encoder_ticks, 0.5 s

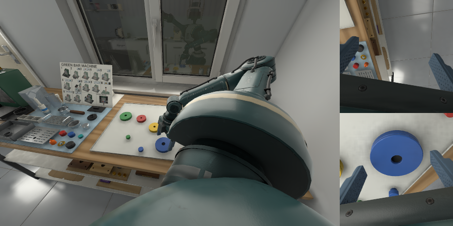R joints 60 103 -89 132 83 -52 -33, 270 -359 46, 13 22 -97, -88 47 -1, 99. L joints 121 13 -99 73 -60 97 -121, 480 31 352, 0 0 -100, 0 100 0, 110. Torso joints 320. Base. Head -60 40. Camera 72 -73 517, 38 -66 -64, -87 -50 0
2726,3217,1037,3552,2997,1460,1667,99,3428,2192,920,2874,1361,3156,676,110,320,0,0,2048,1366,2504

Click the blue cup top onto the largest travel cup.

2703,3186,1015,3535,2954,1493,1694,99,3428,2192,920,2874,1361,3156,676,110,320,0,0,2048,1367,2504
